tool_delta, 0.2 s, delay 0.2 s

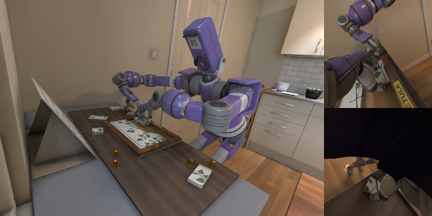R -162 340 978, 0 100 0, 92 0 -39, 56, tips 15 11 124, 24 82 125, 6 83 125, -10 40 66. L -64 344 829, -12 98 13, 66 18 -73, 45, tips 15 -16 124, 23 -75 125, 6 -75 125, -10 -42 56. Base. Camera 383, 3 30 95, 99 -11 0

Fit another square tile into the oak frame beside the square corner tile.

R500500500500500500501t500500500i500500500r500500499 L501499501500500500505t500502500i500497500m500497501r500501500 B500500500
